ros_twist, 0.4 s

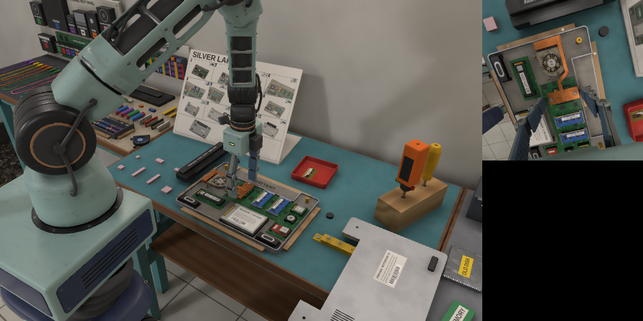R 470 -77 46, -1 1 -100, 99 -11 -1, 82. Base. Camera -277 -503 709, 72 41 -56, 49 -87 -2

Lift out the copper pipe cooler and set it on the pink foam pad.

twist: {linear: {x: 0.002, y: 0.000, z: -0.018}, angular: {x: 0.02, y: 0.00, z: 0.01}}
gripper: {position: 0.082}
cmd_vel: {linear: {x: 0.000, y: 0.000}, angular: {z: 0.000}}
